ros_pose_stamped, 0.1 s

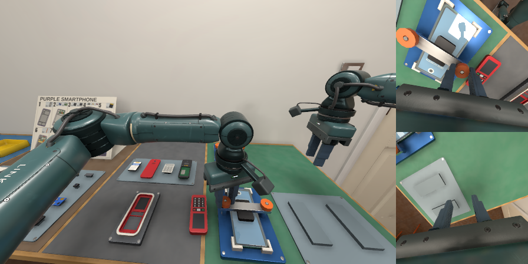R 479 -320 968, -1 0 -100, 98 -21 0, 41. L 369 -46 890, 0 0 -100, -37 93 0, 27. Base. Camera 121 7 1207, 90 7 -43, 8 -100 0
right_pose: {position: {x: 0.4788, y: -0.3202, z: 0.9676}, orientation: {x: 0.778, y: 0.629, z: -0.003, w: 0.000}}
right_gripper: {position: 0.0405}
left_pose: {position: {x: 0.3689, y: -0.0464, z: 0.8902}, orientation: {x: -0.188, y: 0.982, z: -0.001, w: 0.002}}
left_gripper: {position: 0.0272}
base: {forward: 0.0000, left: 0.0000, turn_left: 0.000}

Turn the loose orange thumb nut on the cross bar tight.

right_pose: {position: {x: 0.4789, y: -0.3203, z: 0.9673}, orientation: {x: 0.778, y: 0.629, z: -0.003, w: 0.000}}
left_pose: {position: {x: 0.3679, y: -0.0472, z: 0.8894}, orientation: {x: 0.055, y: 0.998, z: -0.001, w: 0.001}}
left_gripper: {position: 0.0213}
